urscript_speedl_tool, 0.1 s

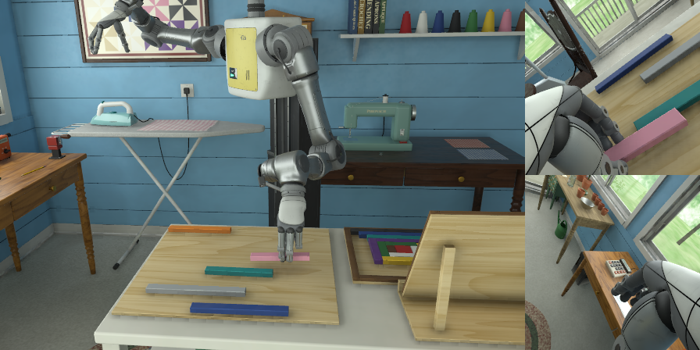R -572 57 1718, 0 100 0, -84 0 -54, 104, tips 9 -10 133, 25 112 135, 7 113 135, -11 113 131. L 53 550 1016, 0 100 1, 7 -1 100, 19, tips 16 -32 134, 25 -67 136, 7 -68 135, -11 -44 67. Base. Camera 604, -1 31 95, 100 2 0

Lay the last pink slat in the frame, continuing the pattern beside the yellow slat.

speedl(in_tool([0.000, 0.000, 0.000, 0.00, 0.00, 0.00]), a=5) # right
rq_move(0) # right
set_thumb([0.000, 0.000, 0.000]) # right
set_index([0.000, 0.000, 0.000]) # right
set_middle([0.000, 0.000, 0.000]) # right
set_ring([0.000, 0.000, 0.000]) # right
speedl(in_tool([-0.198, 0.006, -0.023, -0.28, 0.05, 0.09]), a=5) # left
rq_move(245) # left
set_thumb([0.000, 0.000, 0.000]) # left
set_index([0.000, 0.000, 0.000]) # left
set_middle([0.000, 0.000, 0.000]) # left
set_ring([0.000, 0.000, 0.000]) # left
set_base([0.000, 0.000, 0.00])
